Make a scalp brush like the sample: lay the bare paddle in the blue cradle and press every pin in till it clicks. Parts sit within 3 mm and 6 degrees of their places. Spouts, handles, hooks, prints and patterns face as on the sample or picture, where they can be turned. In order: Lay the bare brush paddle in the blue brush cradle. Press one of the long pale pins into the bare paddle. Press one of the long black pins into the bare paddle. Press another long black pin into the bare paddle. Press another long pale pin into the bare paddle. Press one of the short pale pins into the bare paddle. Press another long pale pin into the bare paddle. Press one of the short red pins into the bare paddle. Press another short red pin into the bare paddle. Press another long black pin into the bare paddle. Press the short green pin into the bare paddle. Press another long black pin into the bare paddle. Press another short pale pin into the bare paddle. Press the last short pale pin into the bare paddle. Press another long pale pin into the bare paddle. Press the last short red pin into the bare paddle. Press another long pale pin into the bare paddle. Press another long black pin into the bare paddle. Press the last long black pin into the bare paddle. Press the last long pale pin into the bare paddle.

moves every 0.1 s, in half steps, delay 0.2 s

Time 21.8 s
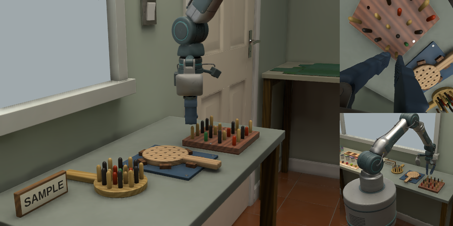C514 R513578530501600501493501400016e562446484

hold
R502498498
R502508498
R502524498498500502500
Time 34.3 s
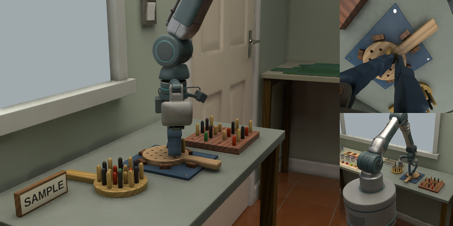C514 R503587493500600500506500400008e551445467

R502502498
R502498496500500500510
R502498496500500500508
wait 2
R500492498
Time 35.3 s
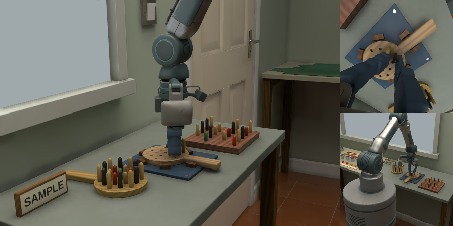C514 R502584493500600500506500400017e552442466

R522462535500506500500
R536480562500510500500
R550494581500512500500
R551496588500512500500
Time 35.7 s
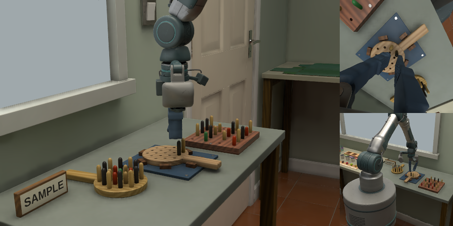C514 R506575499500600500503500400017e558437468

R553498589500512500500
R553498587500512500500
R555502586502512500500
R550504583502512500500
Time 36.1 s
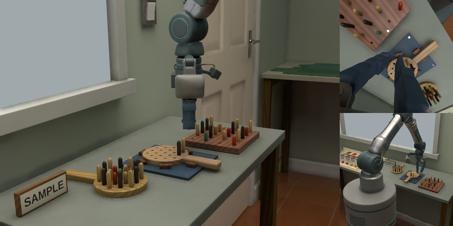C514 R515575515499600499495499400017e564438478

R541512569502512500500
R531516549
R517512524502504500500
hold
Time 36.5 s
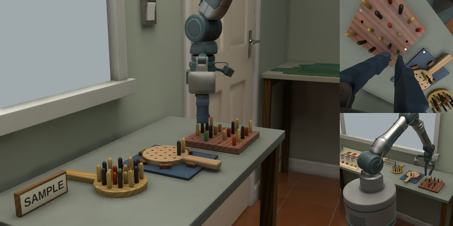C514 R524577530499600499487499401017e569441486

hold
hold
hold
R502514500
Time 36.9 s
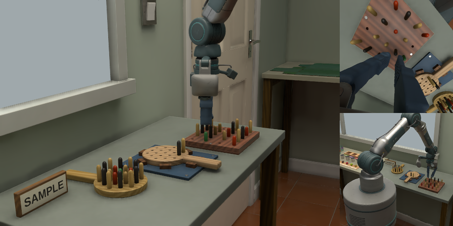C514 R526579533499600500486500401017e569442487

R502532500
R502544498
R500540498
R502526498
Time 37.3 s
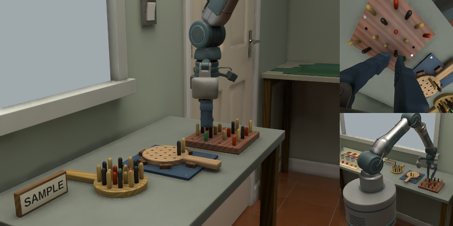C514 R526583533500600500486500401017e567445489

R504512497
hold
hold
R502496498500500500484
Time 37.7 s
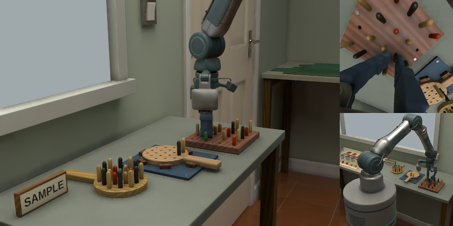C514 R526588533499600500486500401017e566448490

hold
hold
hold
R500492498
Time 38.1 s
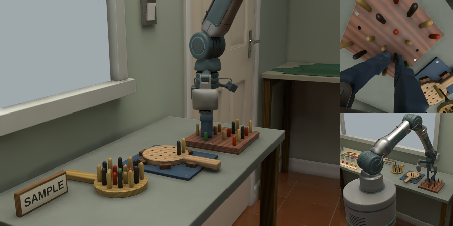C514 R526588533500600500486500401009e566448490

R500466498
R500438498
R499424494
R492430485500498498500
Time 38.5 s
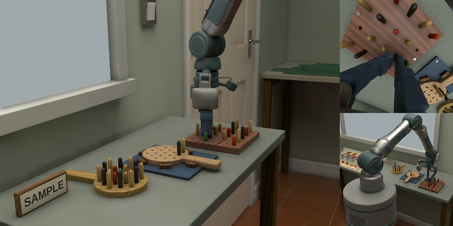C514 R526584533499600500486500401009e568444488

R470450460500492498500
R449468434500488500500
R434486413500484500500
R430492408500482500500
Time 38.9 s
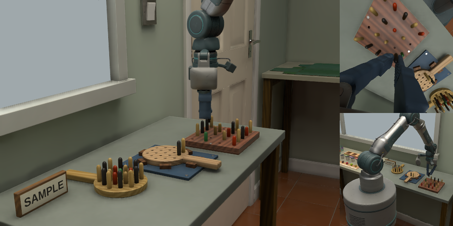C514 R522572528500600500490500401009e567437482

R430496408498482500500
R436498416498484502500
R452506436498488502500
R469516457500492502500
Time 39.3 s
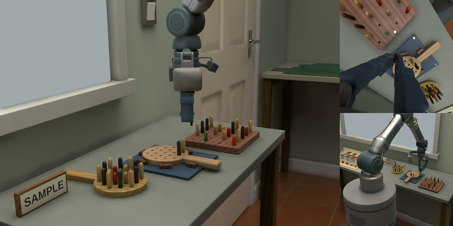C514 R508571511500600500501500400009e560437472

R487532481
R496544494
R504548498
R504540498
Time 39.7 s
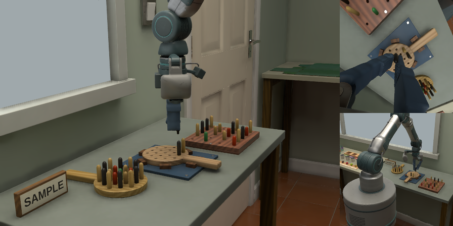C514 R502576503500600500506500400009e555441470

R504522498
hold
hold
hold
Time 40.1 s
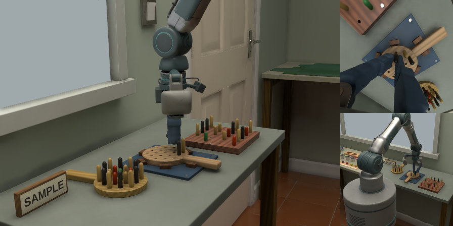C514 R502583503500600500506500400009e554444471

R500500500
R498502500
R500504500
R500502498
R502506498500500500500
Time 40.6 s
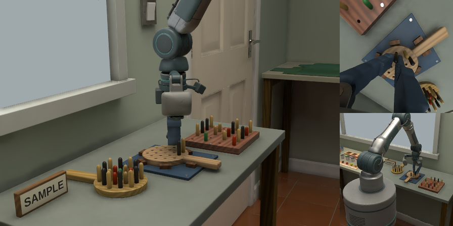C514 R502584504500600500506500400009e553445471

R502508498
R502510498
R502516498
R502522498
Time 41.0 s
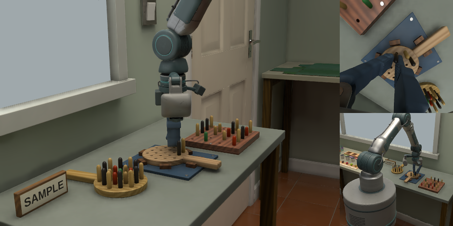C514 R502585504500600500506500400009e553446472

R502526498
hold
hold
R500502498
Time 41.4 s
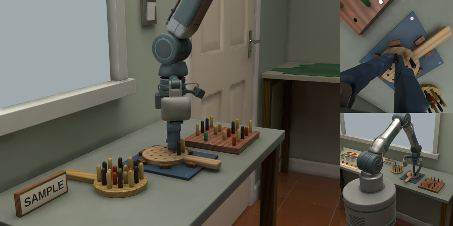C514 R502587504500600500506500400009e552448472

R500498498500500500510
R500498498500500500508
hold
hold
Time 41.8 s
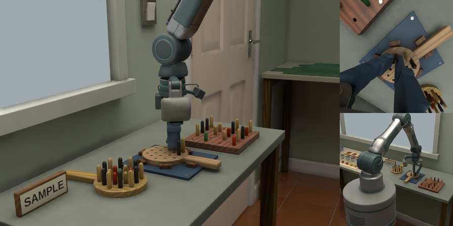C514 R502587504501600500506500400009e552448472

R502492498
R502474496
R502454496
R504442498
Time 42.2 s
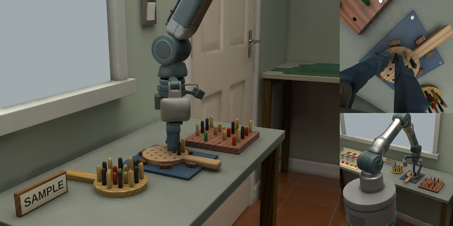C514 R502586503500600500506500400017e553446472

R507444508
R518462537500504500500
R530482570500508500500
R541494590500510500500
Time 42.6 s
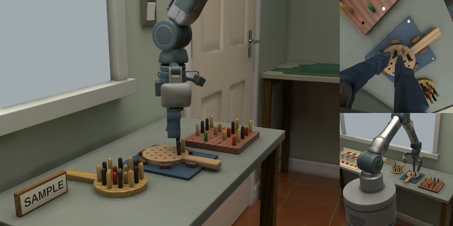C514 R503576504500600500506500400017e557440471

R542498598500510500500
R544502597500512500500
R542506592502512500500
R535510577502508500500
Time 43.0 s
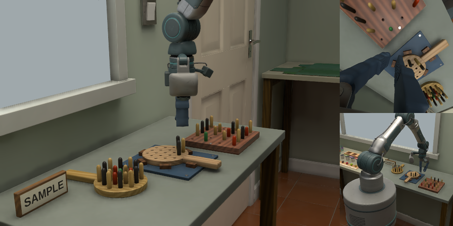C514 R511576525500600499498499400017e562443481

R526514555502506500500
R515510529
hold
hold
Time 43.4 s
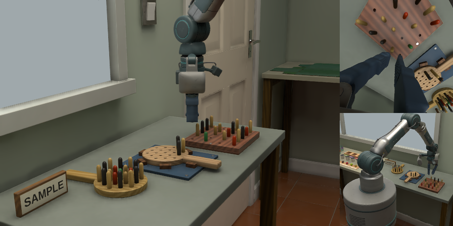C514 R517578537500600499493499400017e565447488

hold
R500498498
R500502498
R500516498
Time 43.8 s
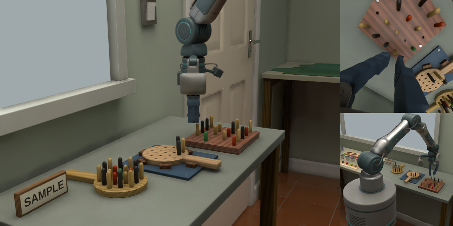C514 R517578537500600500493500400017e565447488

R502530498
R502542498
R502540498
R500526500
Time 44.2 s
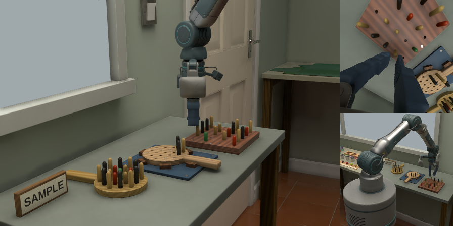C514 R517584538500600500493500400017e564451490

R502510500
R502500500
hold
R502498498500500500484
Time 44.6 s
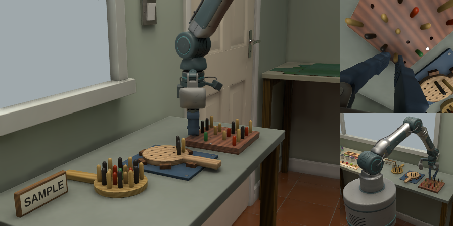C514 R517588538500600500493500400017e563454491

hold
hold
hold
R500492498
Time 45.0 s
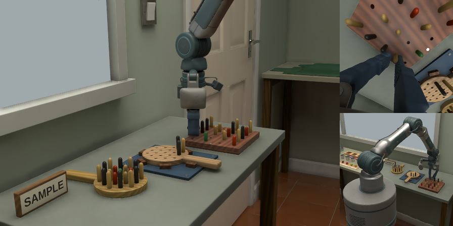C514 R517588538500600500493500400009e563454491

R500466498
R500436496
R499422492
R499430484
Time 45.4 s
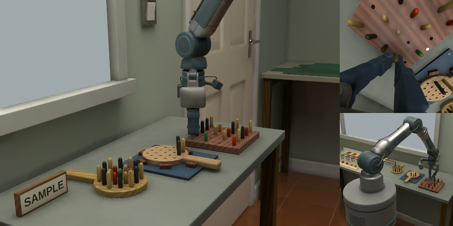C514 R517584538500600500493500400009e564450490

R489450459500496498500
R478468433500494498500
R469484412500494500500
R468492405500494500500
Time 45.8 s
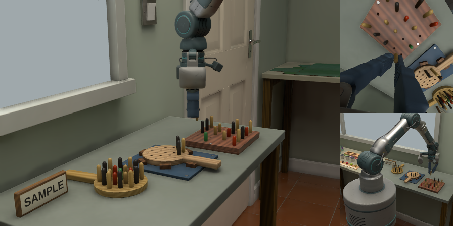C514 R515572533500600500495500400009e565442483

R468498401498492500500
R467498403498492500500
R467498402498494500500
R468496402500494500500
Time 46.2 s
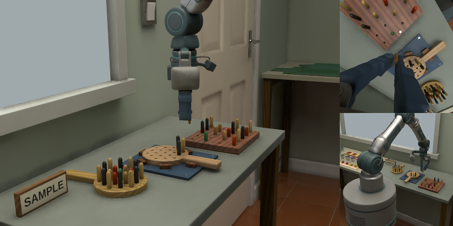C514 R508571515500600500499500400009e561438473

R469496406500492502500
R472498413
R480506435498496500500
R488516459498496500500
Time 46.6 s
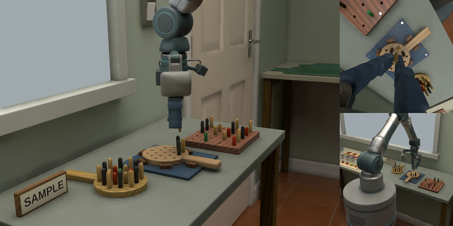C514 R502571496500600501504501400009e556435463

R495532482
R500546494
R502548498
R504540500
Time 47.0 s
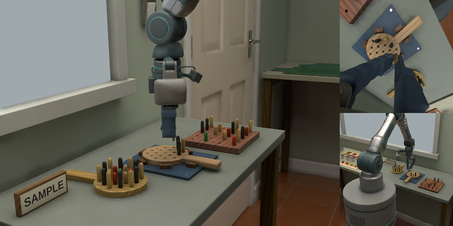C514 R499576489500600500506500400009e553439462

R504522498
hold
hold
hold
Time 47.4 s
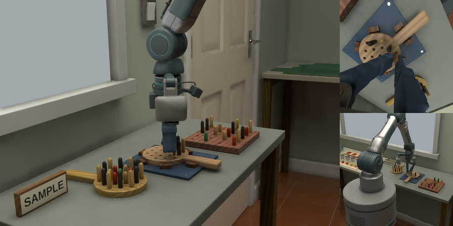C514 R500583489500600500506500400009e551442463

hold
R500498500
R502500502
R502502502
R502504500
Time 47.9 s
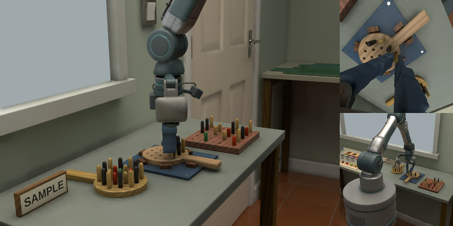C514 R499584489500600500506500400009e551442463

R502506498
R502508498
R502510498
R502512498
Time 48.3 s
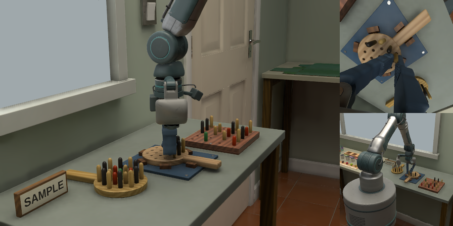C514 R500585489500600500506500400008e550443464

R500516500
R502516500
R502514500
hold
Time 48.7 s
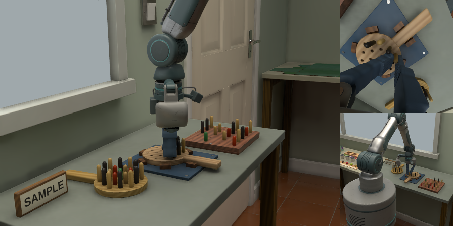C514 R500587489500600500506500400009e549445464

hold
R500504498
R500498498500500500510
R500498498500500502508
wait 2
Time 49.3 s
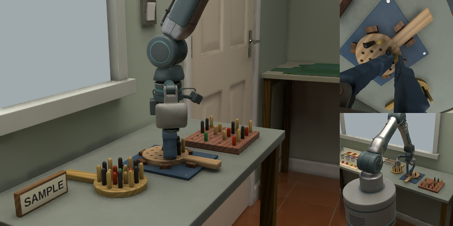C514 R500587489501600500506500400018e549445464

R502492498500500500500
R502474498
R502456496
R504444500
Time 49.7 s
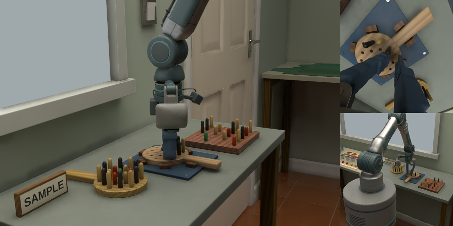C514 R500586488500600500506500400017e550444463

R512446507
R534462534500504500500
R558480560500506500500
R575494581500508500500
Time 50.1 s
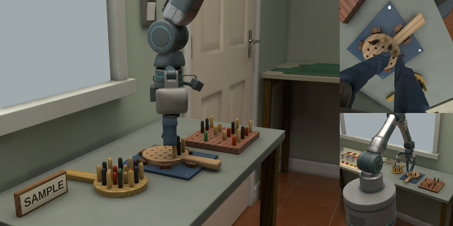C514 R501576489500600500506500400017e555437463

R578498585500508500500
R579498587500508498500
R581498585502508498500
R580500584502508500500
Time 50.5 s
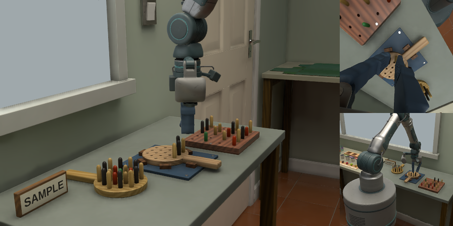C514 R515575505499600499501499400017e563434473

R577506581502508500500
R564512566502508498500
R548516548502506498500
R525512525
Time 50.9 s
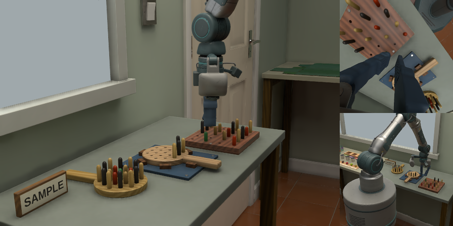C514 R532577524500600500494500400017e571435483

R510504507
hold
hold
hold
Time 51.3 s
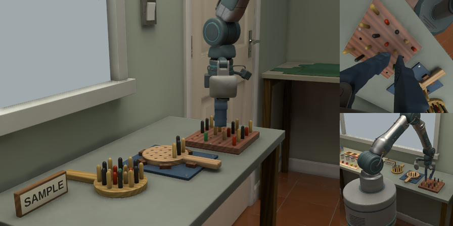C514 R535579527500600500493500400017e572436486

R500516498
R500536498
R502548498
R502544498
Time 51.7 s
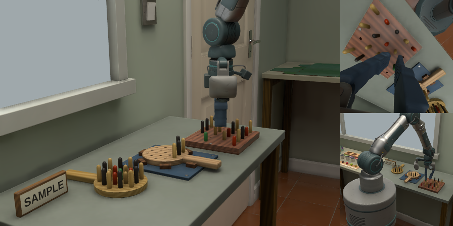C514 R535582527500600500493500400017e571439487

R502528500
R502512500
R502500502
hold
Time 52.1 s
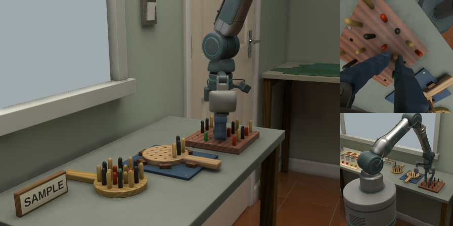C514 R535589527500600500493500400017e569444489

hold
R500498498500500500484
hold
hold
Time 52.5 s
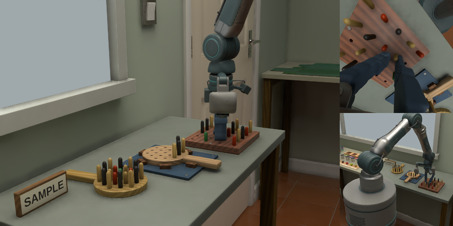C514 R535589528500600500493500400017e569444489

hold
R502492498
R502464498
R502434496
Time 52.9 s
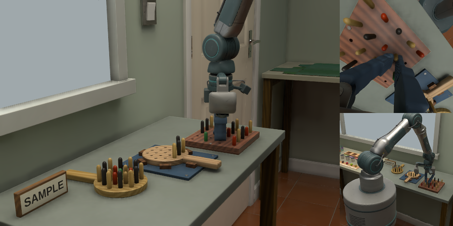C514 R535589528500600500493500400009e569444489

R498418494
R489426487
R466448470498496500500
R443468452498494500500
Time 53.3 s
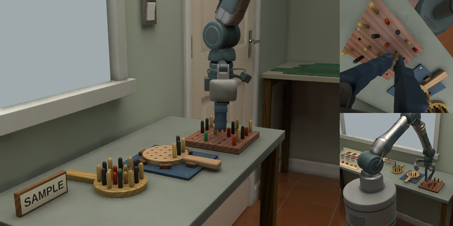C514 R535577527500600500493500400009e573435484

R424484436500492500500
R417492430500492500500
R416498427498490500500
R417498429498490502500
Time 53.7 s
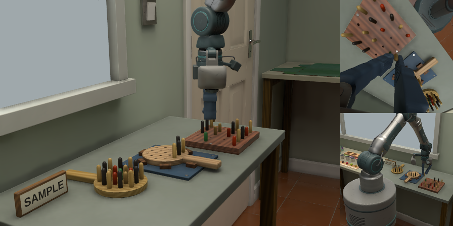C514 R521571516500600500498500400009e567433476

R420498432498492502500
R427498437498492502500
R445506452
R465516470500496502500
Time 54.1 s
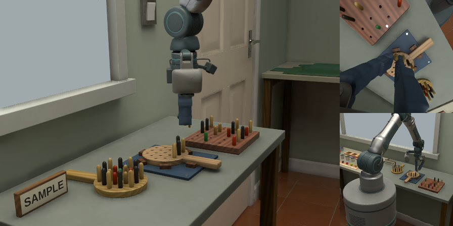C514 R504572503500600499504499400009e558436469

R485534485
R496548494
R502552498
R504542500
